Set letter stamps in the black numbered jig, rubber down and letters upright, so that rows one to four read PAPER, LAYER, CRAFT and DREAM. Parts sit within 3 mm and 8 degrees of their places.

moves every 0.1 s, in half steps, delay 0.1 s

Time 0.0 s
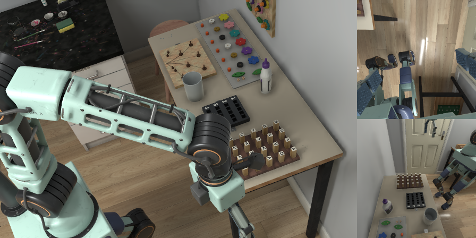C550 R493699343501600500555499417138e411600357

hold
B505500500
B518500500
B532500499
B537500499
B530500499
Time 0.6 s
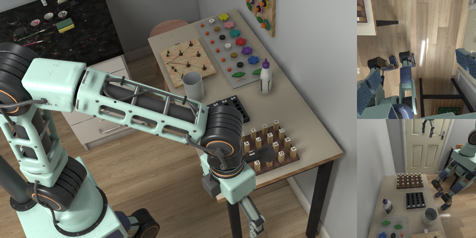C550 R500699348501600500555499417138e417600360

B514500500
hold
hold
hold
hold
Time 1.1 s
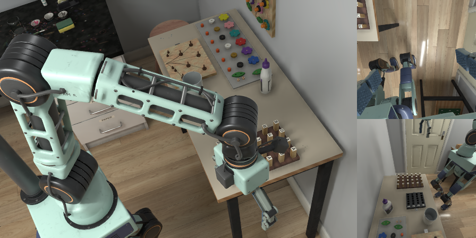C550 R505699351501600500555499417138e423600365

hold
R500506507500496500460
R500514517500492500460
R500534542500480500460
R502554564500466500460
R500572588500454500460
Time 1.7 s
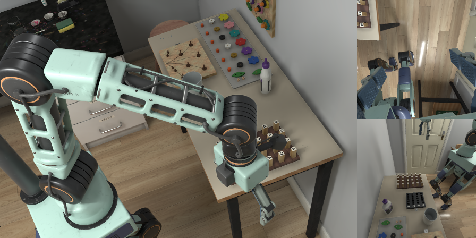C550 R505702355501600500561499421116e424600365

R501580600500448500460
R500586605500446500460
R501588608500444500460
R500586605500444500465
R499586607502444501500
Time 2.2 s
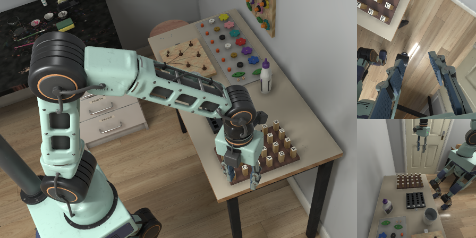C550 R506724381500600499591499458044e436603368

R499586607503446499500
R500586605503446499500
R500584602501446498500
R502580596501450498500
R501562576501460498500
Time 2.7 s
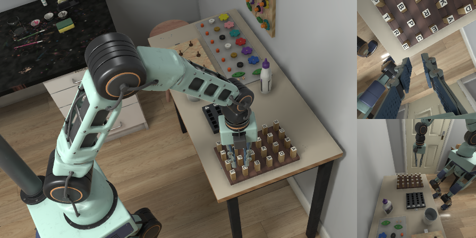C550 R506745407499600499600501504023e456615377

R500540549503474499500
R500520524503486499500
hold
R502500501
hold
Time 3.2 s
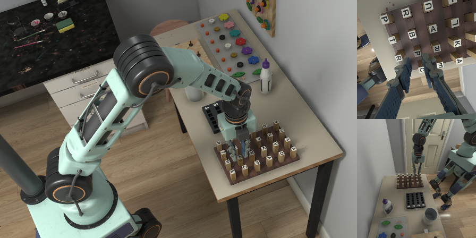C550 R506758422500600500595500531023e464622383

R500500500
hold
R500500500
R502508504
R503518507
R502530504
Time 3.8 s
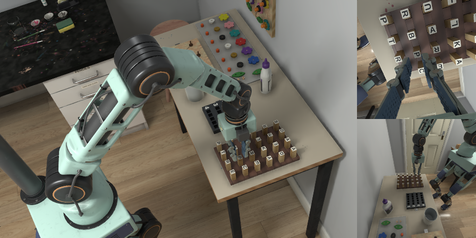C550 R506759423500600500595500531023e465622384

R502536501
R500534500
R500524500498500499500
R500512500
hold
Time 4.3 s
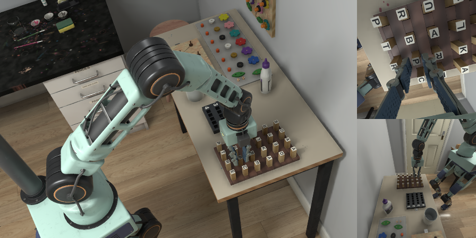C550 R507766423500600500595500531023e469627387

hold
hold
R500500500500500500484
hold
hold
hold
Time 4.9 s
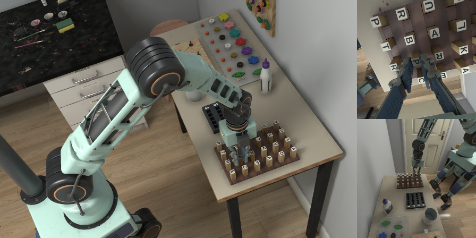C550 R507767423500600499595500531014e469627387

hold
hold
R500496500
R500486500
R500472500
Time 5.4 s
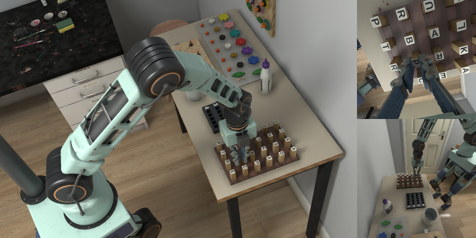C550 R507767423500600499595500531013e469627387

R501456503
R500446510
R500450529
R501464552
R504482586
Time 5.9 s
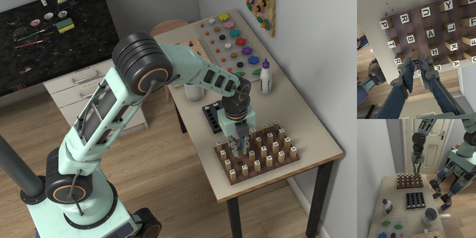C550 R507757425501600500595500531013e463622385

R506496611
R504502627
R505502637
R504502639
R503504636
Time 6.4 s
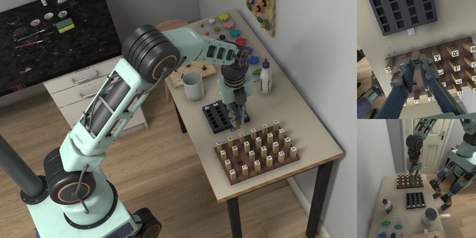C550 R508753456500600499595501531013e466630401

R503514626
R505524613
R506532579
R503534548
R501530523
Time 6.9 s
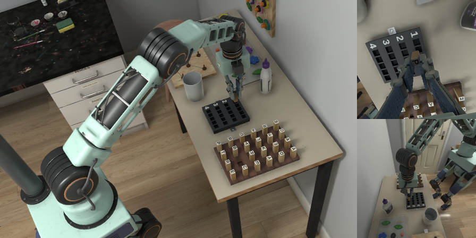C550 R508757487499600499595501531013e467649421

R502522508
hold
hold
R501500498
hold
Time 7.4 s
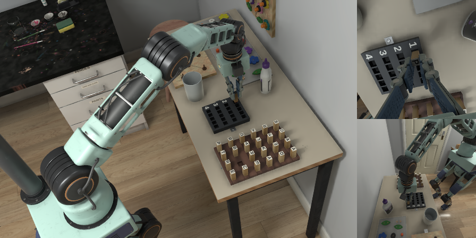C550 R509762490500600500595500530013e467653424

hold
R500500500
R499502502
R496504502
R496506502500498500500
R499508502
R499512502
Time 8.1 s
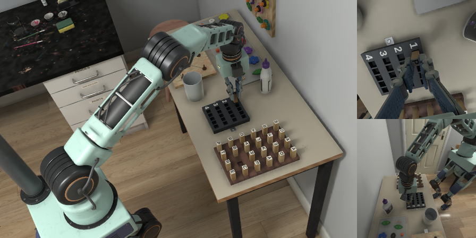C550 R508763490500600500595500531013e467654424

R500512500
R500512500
R500512500
R500512500
R498512499
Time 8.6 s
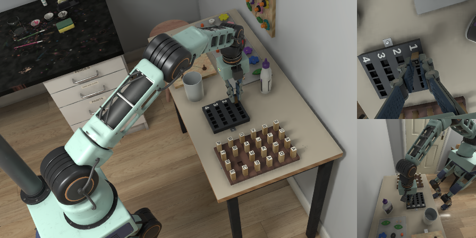C550 R508766490500600500595500531013e468656425

R498510499
hold
R500502500
hold
hold
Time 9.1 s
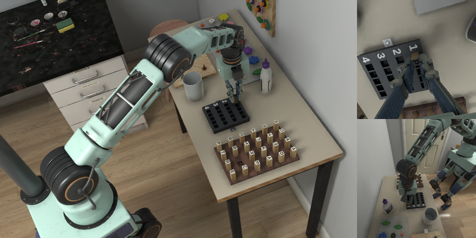C550 R508767490500600500595500531013e468656425

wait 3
R498488499
R498476499
R500478500
hold
hold
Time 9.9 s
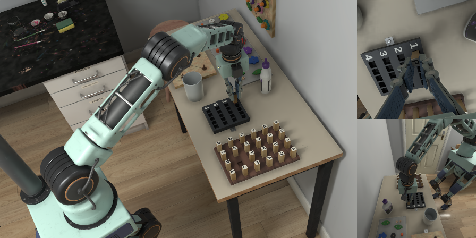C550 R508763490500600500595500531013e467654424

hold
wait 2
R501502503
R501506503
R500508500
R500510500
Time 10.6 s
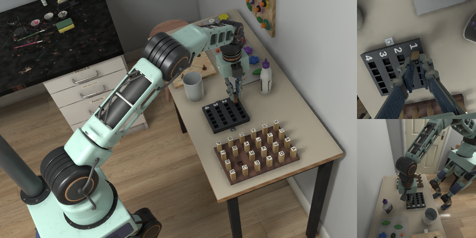C550 R508764491500600500595500531013e467654425

R500512500
R500512500
R500512500
R500512500
R500510500
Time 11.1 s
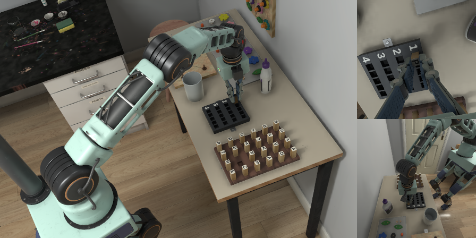C550 R508766490500600500595500531013e468656425

R500512500
R500502500
hold
hold
hold
hold
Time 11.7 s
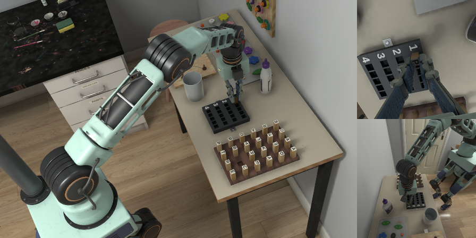C550 R508767490500600500595500531013e468656425

hold
R500502500500500500510
R500502500500502500509
hold
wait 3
R500488500
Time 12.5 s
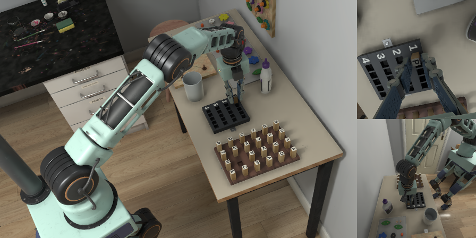C550 R508767490500600500595500530022e468656425

R500476500
R501464491500506500500
R503462478500518500500
R506468453500540500500
R508478428500562500500
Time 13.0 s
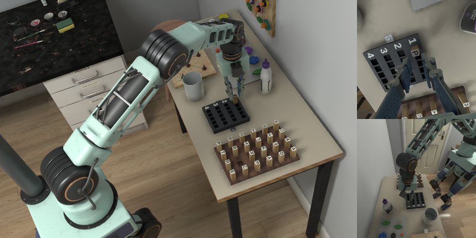C550 R509759487500600500598500521022e467650423

R512490401500584500500
R512496384498600499500
R514498374497608501500
R514498374499608502500
R514500385500598500500
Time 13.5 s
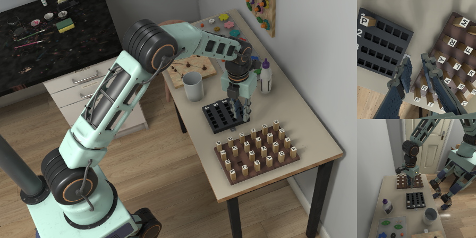C550 R512757458500600500580500440022e463634411

R511500400498586499500
R506502431497560501500
R504508459499536502500
R502520480499518502500
R501530491
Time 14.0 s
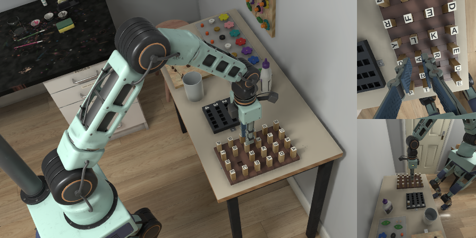C550 R514759438500600501532501405022e461627405

R501534498498500499500
R502532501
R499526502
R499518502
R500510500
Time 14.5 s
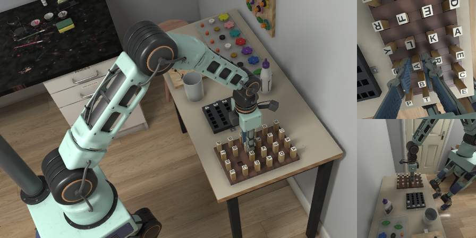C550 R514767438500600500531500405022e464632407

hold
R500500500
hold
R499500502500500500485
hold
R500500500
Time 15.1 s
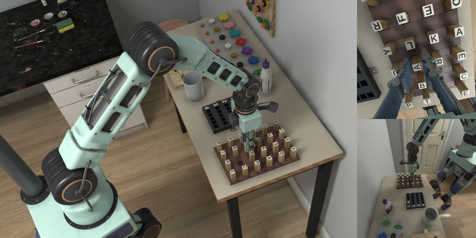C550 R514768438500600500531500405018e465632407

hold
hold
hold
R500496500
R500484500
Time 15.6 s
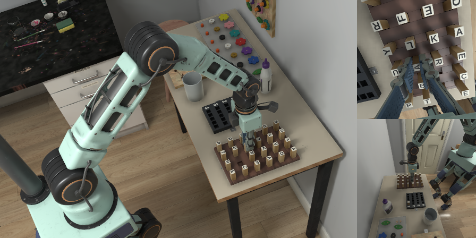C550 R514768438500600500531500405013e465632407

R500470500
R499452504500504500500
R500440514500514500500
R497446537499534502500
R495460560499556502500
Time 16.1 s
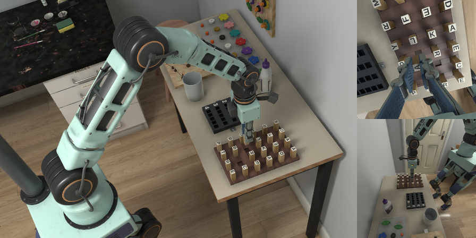C550 R514756440500600500523500403013e460627406

R493480588498580499500
R492494606499598497500
R491504615499606497500
R491506618499610497500
R491514611501602498500
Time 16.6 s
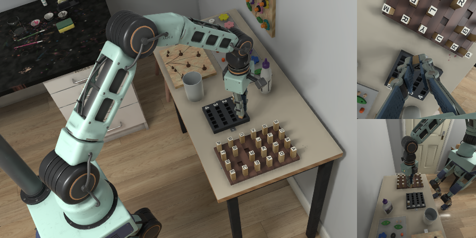C550 R511753466500600499443499418013e453633422

R492526596501590498500
R494536569501568498500
R496540544501544498500
R500534522501522498500
R500526507
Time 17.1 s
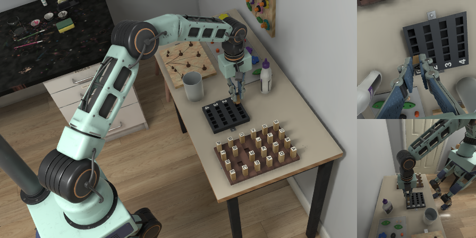C550 R509761486499600499405499468013e449649438

R500514500
hold
hold
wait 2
R498504499
R497508498
